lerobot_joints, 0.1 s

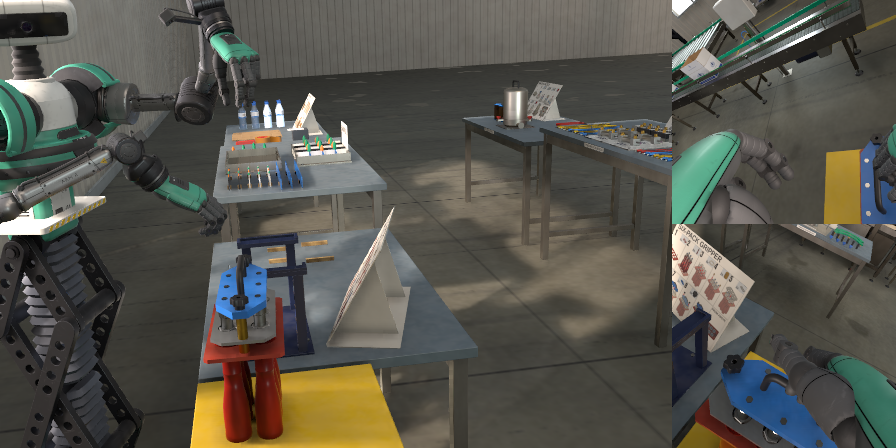R joints 20 60 -17 123 70 -72 24, 417 -194 421, -13 25 -96, 93 35 -4, 0, tips 64 96 80, 23 81 105, 4 84 111, -13 79 106, -31 69 91. L joints 84 3 -43 80 56 -99 18, 495 -73 664, 0 0 -100, -75 66 0, 46, tips 15 -16 124, 24 -77 125, 6 -78 125, -10 -40 66, -22 -40 59. Torso joints 441. Base. Camera 927 -1426 799, -17 95 -28, 99 16 -5
{"right_j1.pos": 19.9, "right_j2.pos": 59.7, "right_j3.pos": -17.1, "right_j4.pos": 123.0, "right_j5.pos": 70.0, "right_j6.pos": -71.6, "right_j7.pos": 24.0, "right_grip.pos": 0, "right_thumb_x.pos": 64.3, "right_thumb_y.pos": 96.0, "right_thumb_z.pos": 79.9, "right_index_x.pos": 23.5, "right_index_y.pos": 80.6, "right_index_z.pos": 105.0, "right_middle_x.pos": 4.4, "right_middle_y.pos": 84.5, "right_middle_z.pos": 110.8, "right_ring_x.pos": -13.1, "right_ring_y.pos": 78.5, "right_ring_z.pos": 106.1, "right_little_x.pos": -31.4, "right_little_y.pos": 68.7, "right_little_z.pos": 91.1, "left_j1.pos": 84.0, "left_j2.pos": 3.5, "left_j3.pos": -42.8, "left_j4.pos": 80.2, "left_j5.pos": 56.5, "left_j6.pos": -99.3, "left_j7.pos": 18.0, "left_grip.pos": 48, "left_thumb_x.pos": 15.3, "left_thumb_y.pos": -16.2, "left_thumb_z.pos": 124.3, "left_index_x.pos": 23.9, "left_index_y.pos": -77.3, "left_index_z.pos": 125.1, "left_middle_x.pos": 6.0, "left_middle_y.pos": -77.6, "left_middle_z.pos": 125.3, "left_ring_x.pos": -9.7, "left_ring_y.pos": -40.2, "left_ring_z.pos": 65.8, "left_little_x.pos": -21.6, "left_little_y.pos": -39.6, "left_little_z.pos": 59.1, "t1.pos": 441.0, "forward.pos": 0.0, "left.pos": 0.0, "turn_left.pos": 0.0}

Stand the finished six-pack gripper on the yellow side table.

{"done": true}
